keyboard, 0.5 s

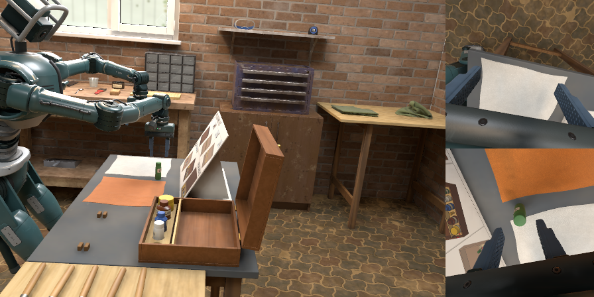R -217 494 1564, 0 100 0, -100 0 -3, 48. L -351 449 1864, 1 100 0, 100 -1 3, 110. Base. Camera 1404, 2 28 96, 100 -7 0

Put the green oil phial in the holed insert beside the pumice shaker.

R> f17 x5
